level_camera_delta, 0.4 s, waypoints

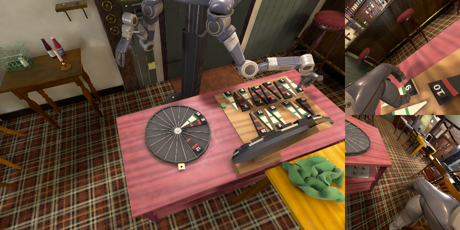R -310 702 942, 0 100 0, -50 0 -86, 96, tips 15 -12 123, 21 106 124, 4 106 125, -13 107 122, -28 104 102. L 822 824 796, 0 100 0, -95 0 -33, 40, tips 15 -19 124, 23 -74 125, 6 -75 126, -10 -41 66, -22 -39 59. Base. Camera 887, -2 82 58, 100 3 0

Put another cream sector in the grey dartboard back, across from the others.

R500500500 L499522497499500500500t500500500r500500499l500500500 B500500500
